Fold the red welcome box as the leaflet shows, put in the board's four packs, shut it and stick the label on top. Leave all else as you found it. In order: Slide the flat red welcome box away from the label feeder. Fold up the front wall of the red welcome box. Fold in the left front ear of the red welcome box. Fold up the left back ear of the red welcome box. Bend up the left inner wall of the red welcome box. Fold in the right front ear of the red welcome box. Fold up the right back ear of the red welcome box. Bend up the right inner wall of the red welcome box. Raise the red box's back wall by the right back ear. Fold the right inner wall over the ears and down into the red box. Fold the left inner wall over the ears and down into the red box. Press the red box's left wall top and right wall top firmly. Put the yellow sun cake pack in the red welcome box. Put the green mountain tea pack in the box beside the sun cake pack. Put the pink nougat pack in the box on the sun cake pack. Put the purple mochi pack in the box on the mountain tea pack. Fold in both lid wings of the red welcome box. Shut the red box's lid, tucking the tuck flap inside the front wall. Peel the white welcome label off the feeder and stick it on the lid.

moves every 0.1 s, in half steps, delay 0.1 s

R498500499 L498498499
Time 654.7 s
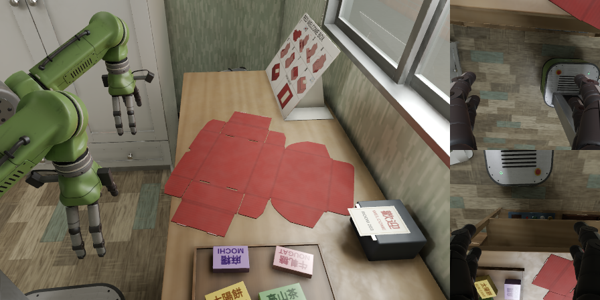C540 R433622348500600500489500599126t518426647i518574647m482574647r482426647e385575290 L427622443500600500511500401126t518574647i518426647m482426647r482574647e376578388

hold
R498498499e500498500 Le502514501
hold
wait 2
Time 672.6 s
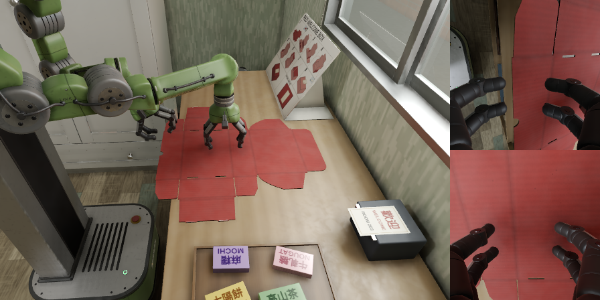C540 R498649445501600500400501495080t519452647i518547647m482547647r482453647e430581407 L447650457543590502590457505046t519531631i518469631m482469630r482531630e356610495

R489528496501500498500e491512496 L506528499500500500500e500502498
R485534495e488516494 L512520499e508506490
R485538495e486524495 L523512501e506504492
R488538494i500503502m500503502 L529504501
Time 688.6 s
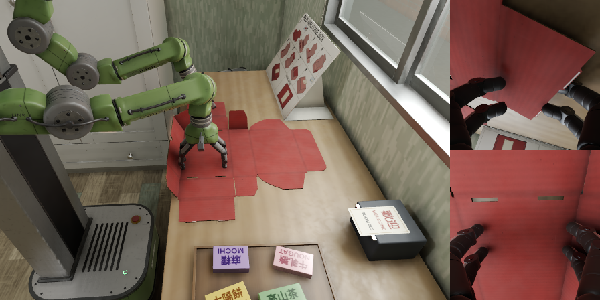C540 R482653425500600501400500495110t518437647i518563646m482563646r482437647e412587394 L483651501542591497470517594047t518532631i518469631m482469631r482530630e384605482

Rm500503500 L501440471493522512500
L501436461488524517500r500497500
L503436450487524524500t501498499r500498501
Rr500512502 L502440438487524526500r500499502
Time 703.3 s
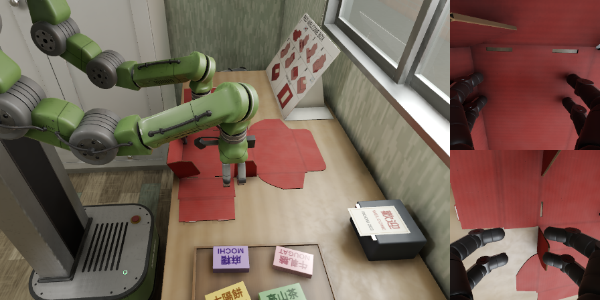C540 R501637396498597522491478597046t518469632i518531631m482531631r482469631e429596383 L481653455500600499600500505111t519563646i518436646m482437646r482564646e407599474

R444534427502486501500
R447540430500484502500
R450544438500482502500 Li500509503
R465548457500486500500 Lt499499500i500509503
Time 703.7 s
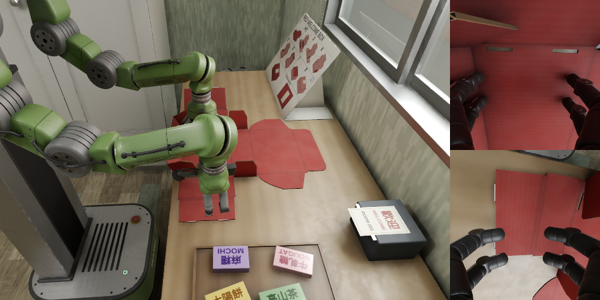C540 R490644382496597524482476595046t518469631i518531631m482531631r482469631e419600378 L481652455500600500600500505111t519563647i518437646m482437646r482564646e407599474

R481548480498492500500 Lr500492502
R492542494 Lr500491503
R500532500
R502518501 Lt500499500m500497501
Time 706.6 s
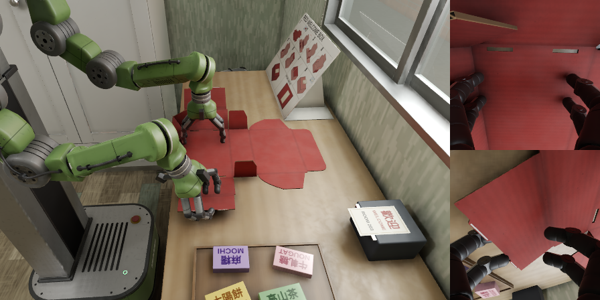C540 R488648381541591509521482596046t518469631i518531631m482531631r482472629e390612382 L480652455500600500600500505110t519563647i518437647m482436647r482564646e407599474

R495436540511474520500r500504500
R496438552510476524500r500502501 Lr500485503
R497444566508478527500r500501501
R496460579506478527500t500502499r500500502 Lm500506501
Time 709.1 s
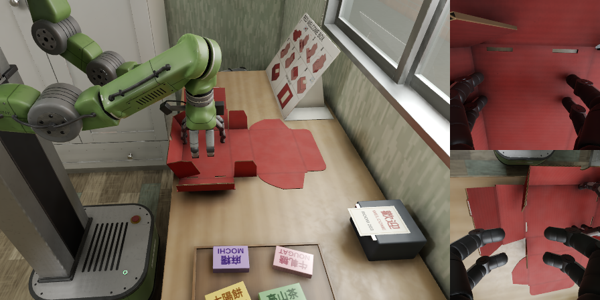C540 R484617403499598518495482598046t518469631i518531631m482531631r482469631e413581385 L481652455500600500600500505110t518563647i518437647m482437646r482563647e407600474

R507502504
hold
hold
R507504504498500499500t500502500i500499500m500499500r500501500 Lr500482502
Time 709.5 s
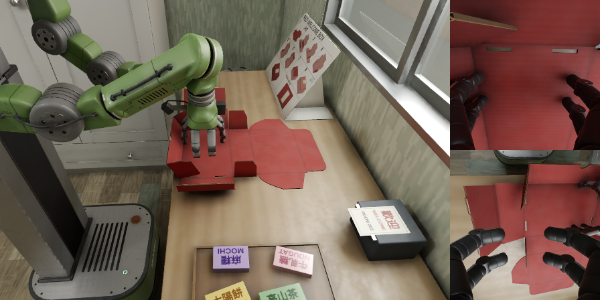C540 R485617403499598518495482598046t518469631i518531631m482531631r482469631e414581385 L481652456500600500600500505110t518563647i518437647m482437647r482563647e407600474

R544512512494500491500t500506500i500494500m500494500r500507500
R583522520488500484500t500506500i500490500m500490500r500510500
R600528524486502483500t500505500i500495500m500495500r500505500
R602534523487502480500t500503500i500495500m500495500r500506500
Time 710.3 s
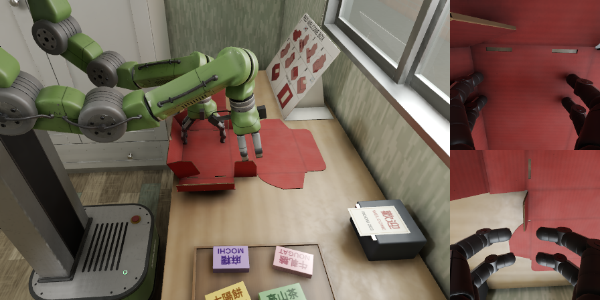C540 R516628409518598504494497600029t518477631i518521631m482521631r482479631e432587392 L481652456500600500600500505111t519563647i518436647m482437647r482563646e407600474

R537554508t500503498i500492497m500492497r500507497
R515554505499500494500t500500499i500499499m500499499r500501499 Li500511502
R504554501t500501501i500502501m500502501r500498501
R500552500r500496501 Lt499500500
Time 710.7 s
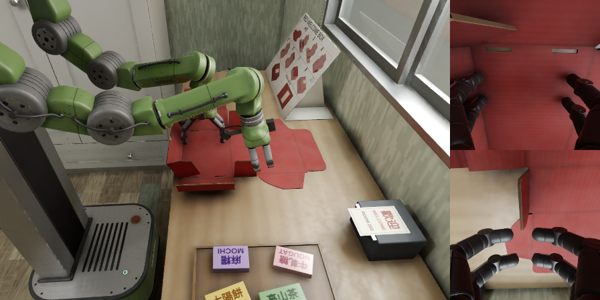C540 R525641410525597502495500600022t518479629i518517629m482517629r482483629e435590393 L481652456500600499600500505111t519563647i518436646m482437647r482563646e407600474

R502532500r500497501 Lr500482503
Li500511503
R500500502
hold
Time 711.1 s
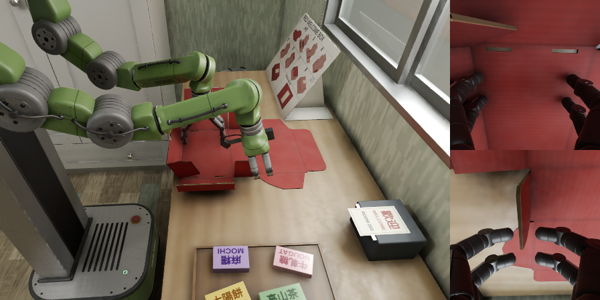C540 R525647410526597502495500600025t518479631i518520631m482520631r482480631e434592393 L481652456500600499600500505111t518563647i518436646m482437646r482563646e407600474

hold
Li500512503
hold
R500502500 Lt501500500
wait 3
Rt500507500i500495500m500495500r500505500
R500500502 Li500513503
Ri500495500m500495500r500505500 Lr500482504
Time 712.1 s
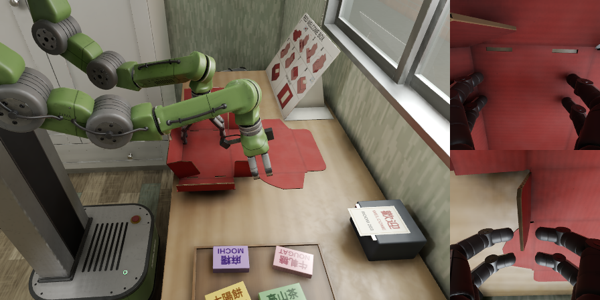C540 R525647410526597502495500600024t518480631i518520631m482520631r482480631e434593393 L481652456500600499600500505111t519563647i518436646m482437646r482563646e407600474

Rt500503500i500495500m500495500r500505500
R500502502t500502500i500495500m500495500r500505500
Rt500502500i500495500m500495500r500505500
Rt500503500i500495500m500495500r500505500
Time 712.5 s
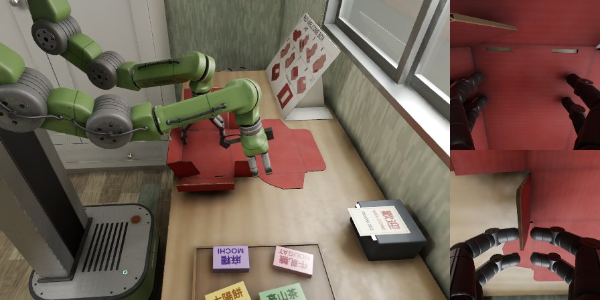C540 R525646410526597502495500600012t518486631i518514631m482514631r482486631e434593393 L481652456500600499600500505111t519563647i518437646m482437647r482563647e407600474

Rt500504500i500495500m500495500r500505500 Li500513503r500482503
Rt500504500i500495500m500495500r500505500
Rt500504500i500495500m500495500r500505500
Rt500500499i500499499m500498499r500502499
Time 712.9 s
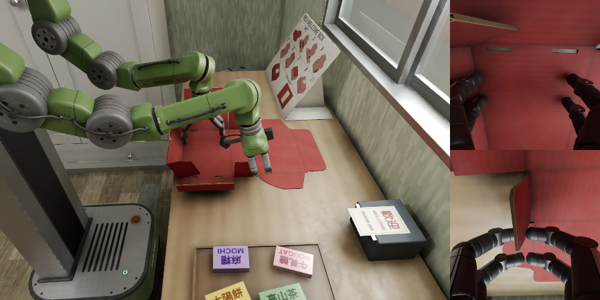C540 R525647410526597502495500600002t518490631i518508631m482508631r482492631e434593393 L481652456501600499600500505110t519563647i518437646m482437647r482563647e406600474

Rt500503497i500494496m500495496r500505496 Lr500482502
Rt500507494i500488491m500489492r500510492
Rt500510493i500485489m500486490r500514490
Ri500485490 Li500514503
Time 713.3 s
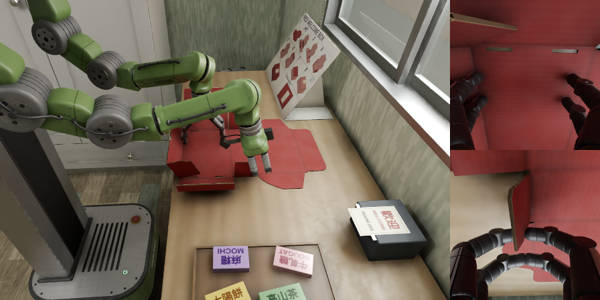C540 R525647410526597502495500600000t518491630i518507631m482506630r482494629e434593393 L481652456500600499600500505111t519563647i518437646m482437647r482563647e407600474

Ri500484490m500486491r500514492
R500500502
hold
R502500501
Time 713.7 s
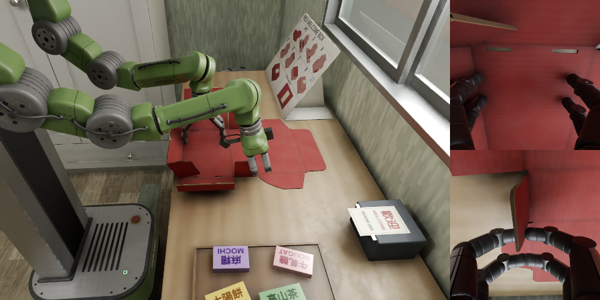C540 R525647411526597502495499600000t518492630i518507630m482505629r482495629e434593393 L481652456500600499600500505111t519563647i518436646m482437647r482563646e407600474

hold
hold
R502500501
R499496502498500499500 Lt499500500
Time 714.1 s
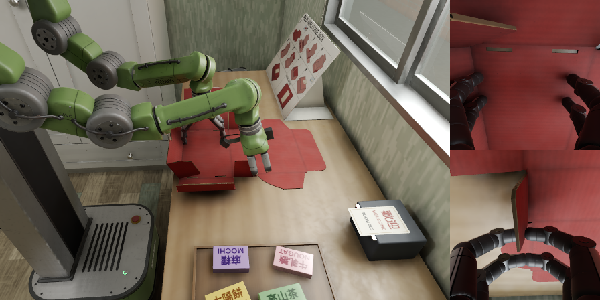C540 R525647411526597502495499600000t518492630i518507630m482506629r482495629e434592393 L481652456500600499600500505111t519563647i518437646m482437647r482563646e407600474

R492488500499500496500
R485482499501500494500 Li500515503
R480478501500500492500
R474476502500498492500
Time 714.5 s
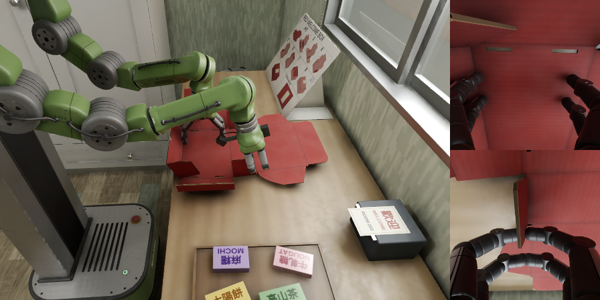C540 R523644411530595502495499600000t518492630i518507631m482506629r482495629e431594393 L481652456500600499600500505111t518563647i518436646m482437647r482563646e407600474

R466476502500498490500
R462480503500500490500 Lt501500500r500483503
R457484502500500490500
R453490503500500490500 Li500516503
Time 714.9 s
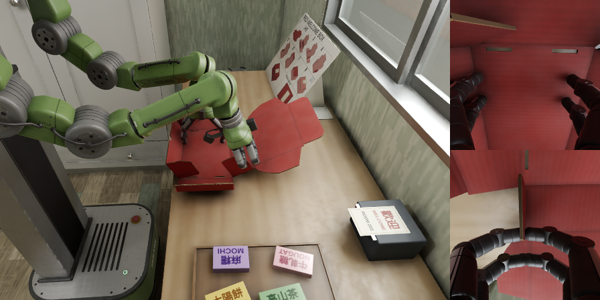C540 R516639411538593503495499600000t518492630i518506631m482506629r482495629e421598391 L481652455500600499600500504111t518563647i518436646m482437647r482563646e407600474

R453496503500500490500
R453504501500500490500
R453510501500500490500
R455518500500500490500
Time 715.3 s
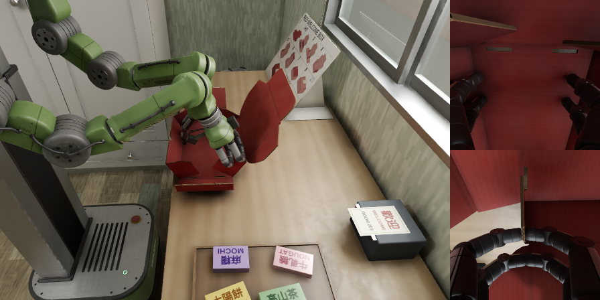C540 R508638411546589503495500600000t518492630i518506631m482506629r482495629e408603389 L481652455500600499600500504111t519563647i518436646m482437647r482563646e407600474

R457524500500500490500 Li500516503
R465524500500500492500
R482518502 Li500516503
Rt500508496i500485489
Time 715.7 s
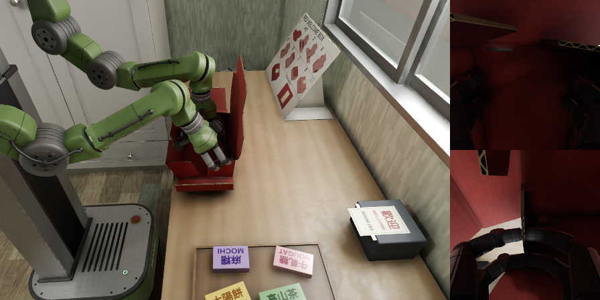C540 R499640411554584503495500600000t518492630i518506630m482506629r482495629e396607386 L480652455500600499600500504110t519563646i518437646m482437647r482563646e407600474

Lt499500500
hold
L489528505t500494500i500510501m500507500r500489501
L496502501t500489500i500513500m500512500r500487500
L500468502502494500500t500488500m500512500
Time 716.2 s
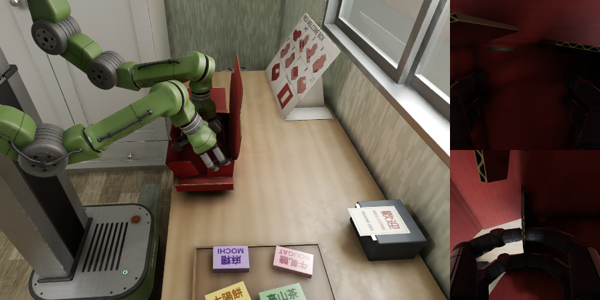C540 R499640411553584503495500600000t518492630i518506630m482506629r482495629e395607386 L480652456500600500600500505106t518561646i518440647m482440647r482563646e407600474

L499432502500488500500t500491500i500511500m500512500r500488500
L493418504500480500500t500495500i500512495m500512496r500489497
L489428507502472500500t500496500i500512492m500512492r500487493
L492448510502468500500t500495500i500512487m500513487r500487489
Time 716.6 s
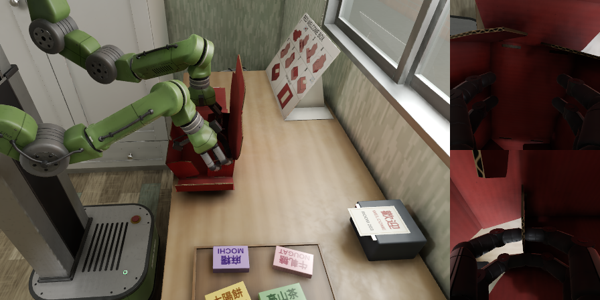C540 R499640411553585503495500600000t518492630i518506630m482506629r482495629e395607386 L479639456500600500599500516077t518550647i518456645m482456645r482546645e407595474

L497472513500464500500t500492497i500512488m500512487r500487487
L499488515500464500500t500491493i500511491m500511491r500489490
L499494515500464500500t500491490i500504496m500503496r500491495
L499496513500464500500t500489487i500502499m500502499r500498498
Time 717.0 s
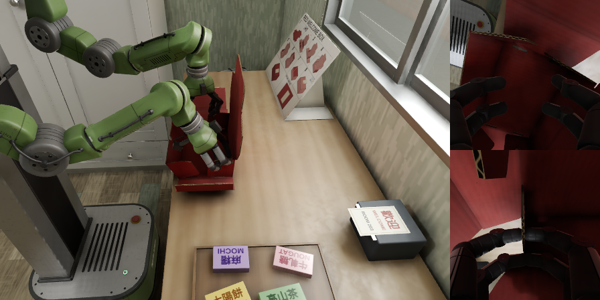C540 R499640411553585503495500600000t518492630i518506630m482506629r482495629e395607386 L479633459500600500591500542053t518540642i518471631m482471631r482530632e406590475

L499494513500464500500t500489491i500503500m500503500r500498500
L499494513500464500500t500491494i500503500m500503500
L499496513500464500500t500497502i500506498m500506498r500493498
L501494514500464500500t500495501i500516493m500516493r500483493
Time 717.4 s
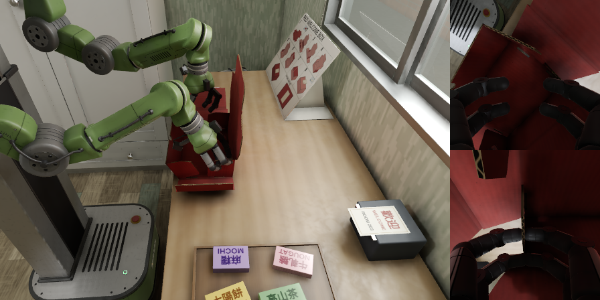C540 R499640411553585503495500600000t518492630i518506630m482506629r482495629e395607386 L479632462500600500575500566038t518528631i518474631m482473631r482527631e405588476

L501494514500464500500t500503499i500499500m500499500r500500499
L499494513500464500500t500497497i500498501m500498501r500503501
L499494513500464500500t500500498i500492504m500492504r500509504
L499496513500464500500r500505502
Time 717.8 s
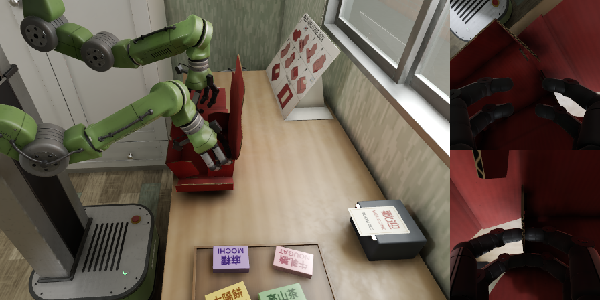C540 R499640411553585503495500600000t518492630i518506630m482506629r482495629e395607386 L479630465500600500554500584034t518527631i518477630m482477630r482523629e405586477

L501496512500464500500m500498501
L499500515500464500500i500499500
L500504516500464500500
L500510516502464500500
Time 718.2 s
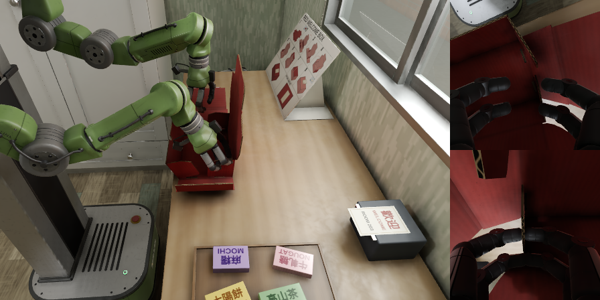C540 R499640411553585503495500600000t518492630i518506630m482506629r482495629e395607386 L479630467500600500532500595036t518526631i518475631m482475631r482526631e405584478

L501514514502464500500
L499518515500468500500
L499524513500472500500
L500532508500480500500
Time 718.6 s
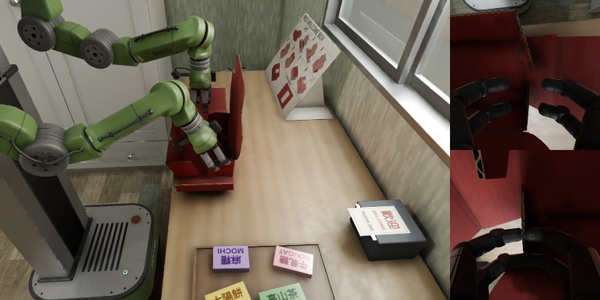C540 R499640411553585503495500600000t518492630i518506630m482506629r482495629e395607386 L479633471500600500506500600036t518526631i518474631m482474631r482526631e404584478

L499538504500488500500
L499542502
L498544500
L498536500
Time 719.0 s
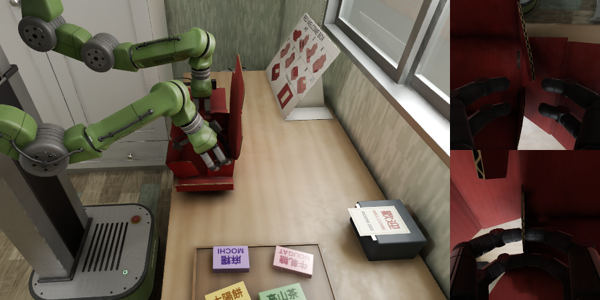C540 R499640411553585503495500600000t518492630i518506630m482506629r482495629e395607386 L479641472499600500495500600036t518526631i518474631m482474631r482526631e404588479

hold
hold
hold
hold
L500500498t500494500i500505500m500505500r500495500
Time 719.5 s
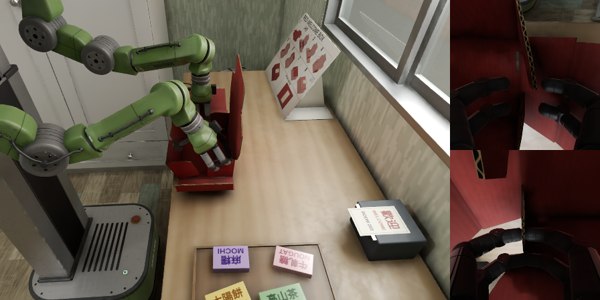C540 R499640411553585503495500600000t518492630i518506630m482506629r482495629e395607386 L479646472500600500495500600036t518526631i518474631m482474631r482526631e403590479

hold
L500500498i500505500m500505500r500495500
Lt500498500i500505500m500505500r500495500
L499500496500498500500t500499500i500505500m500505500r500495500
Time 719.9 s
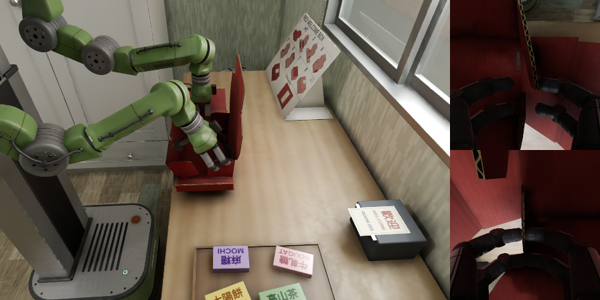C540 R499640411553585503495500600000t518492630i518506630m482506629r482495629e395607386 L480646472500600500495500600026t518521631i518479631m482479631r482522631e403590479

Lt500498500i500505500m500505500r500495500
L500498498t500497500i500505500m500505500r500495500
L500498498t500496500i500505500m500505500r500495500
Lt500496500i500505500m500505500r500495500
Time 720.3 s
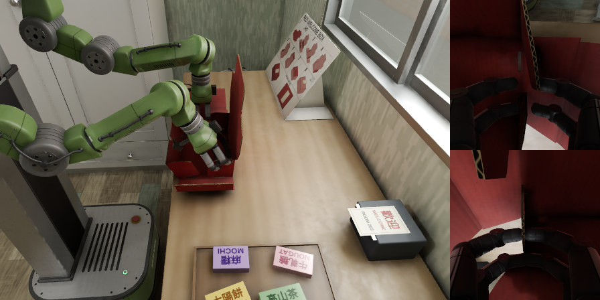C540 R499640411553585503495500600000t518492630i518506630m482506629r482495629e395607386 L480646472500600500495500600018t518518631i518485631m482485631r482516631e403590479

L500500498t500496500i500505500m500505500r500495500
Lt500496500i500505500m500505500r500495500
L498498499t500496500i500505500m500505500r500495500
L499498496t500496500i500505500m500505500r500495500
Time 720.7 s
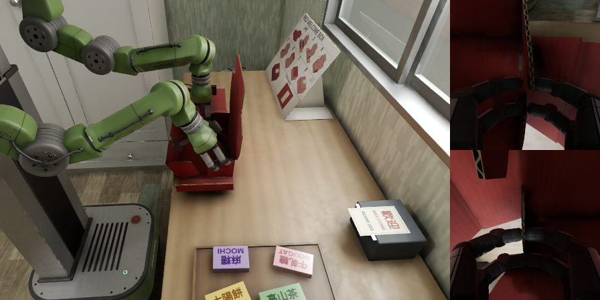C540 R499640411553585503495500600000t518492630i518506630m482506629r482495629e395607386 L480646471500600500495500600007t518514631i518490631m482490631r482510631e403590479

L499500496500500498500t500495500i500505500m500505500r500495500
L501508498499500496500t500495500m500500499r500500499
L506514499501500494500t500499499i500502499m500503498r500497498
L508518500501500494500t500497497i500506495m500508495r500492495
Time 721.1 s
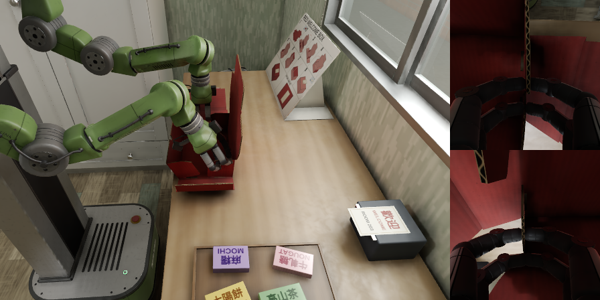C540 R499640411553585503495500600000t518492630i518506630m482506629r482495629e395607386 L480647471502600500494500600000t518509631i518494631m482492631r482509631e403590478

L506520501501500494500t500495495i500511492m500513493r500487493
L502514500t500493495i500512492m500513492r500487492
Li500511494m500513493r500487493
R500508500 L499510502
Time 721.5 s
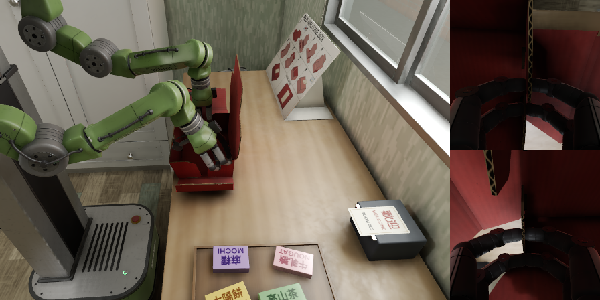C540 R499641411553585503495500600000t518492630i518506630m482506629r482495629e395607386 L482648470506600500495500600000t518509629i518495629m482493630r482508630e402592478

Lt500494497
hold
Rt500505498i500490494m500491495r500508495
Rt500501499i500498499m500498499r500502499
Rt500499500i500501500m500501500r500499500
Rt500498500i500502500m500501500r500499500
Rt500498500i500502500m500502499r500498499
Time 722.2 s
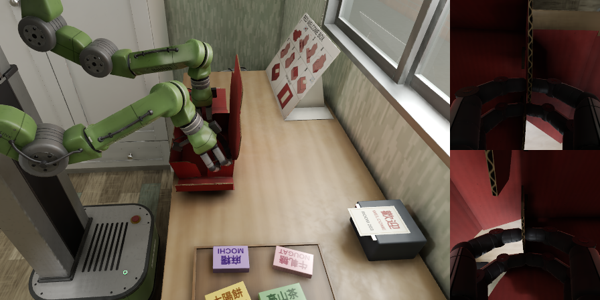C540 R499641411553585503495500600000t518491630i518507630m482507630r482494630e395607386 L482648470506600500495500600000t518509630i518495629m482493630r482508630e402592478

Rt500497500i500502500m500502499r500498499
Rt500494501i500507500m500507500r500493500
Rr500493501
Rt500497500
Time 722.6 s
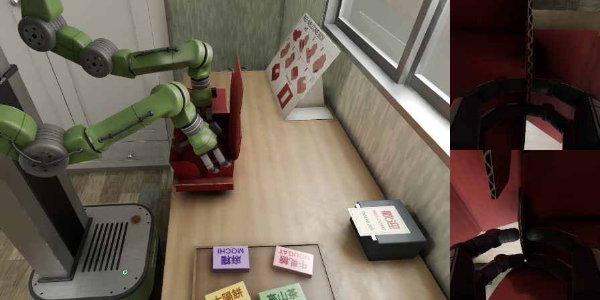C540 R499642411553585503495500600009t518486630i518511630m482511630r482490629e395607386 L482648470506600500495500600000t518509630i518495629m482493630r482508630e402592478

Rm500503501r500497501
R500490500t500501500
R500466500
R497448497501500504500
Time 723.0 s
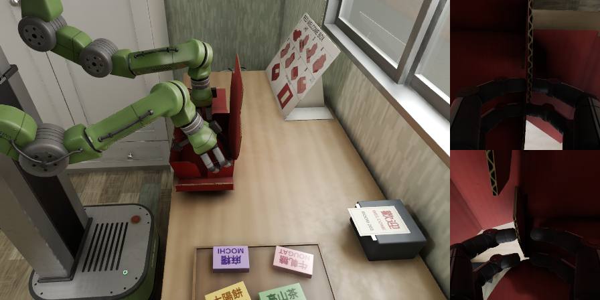C540 R499641411553585503495500600014t518484630i518515630m482515630r482486630e395607386 L482648470506600500495500600000t518509630i518495629m482493630r482508630e402592478

R493448489502500510500
R490458476506498515500
R487472462508498525500
R483482453510498533500
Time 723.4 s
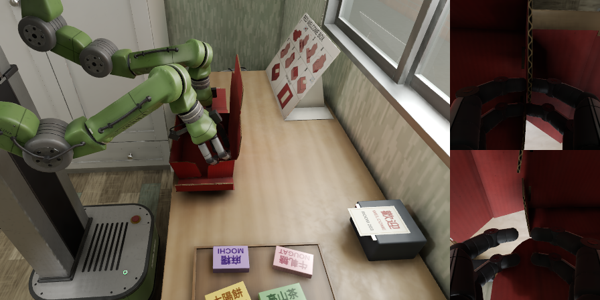C540 R497630407545589506494496600014t518485631i518515630m482515631r482486630e399604386 L482648470506600500495500600000t518510630i518495629m482493630r482508630e402592478

R480486449510496535500
R477486448512496534500
R479486447512496534500
R479488447510496535500
